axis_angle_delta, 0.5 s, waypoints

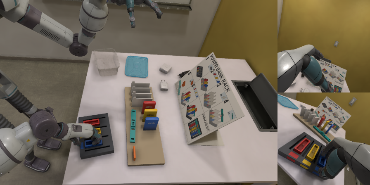R 595 -167 66, 6 0 -100, 90 44 5, 47, tips 21 23 153, 33 89 153, 9 92 154. L 749 288 493, 64 -55 -53, -73 -64 -22, 119, tips 21 14 152, 30 -130 154, 6 -130 154. Base. Camera 845 -520 876, -7 67 -74, 97 20 10

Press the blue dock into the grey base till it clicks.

right position: 0.4 1.1 2.9; rotation: -0.39 0.09 0.91 2.2; gripper: 2.5; thumb: 0.0 1.4 0.0; index: 0.1 -1.0 0.2; middle: 0.0 -1.2 0.1
left position: 0.3 0.0 0.0; rotation: 0.43 0.90 0.11 0.1
base: 0.0 0.0 0.0
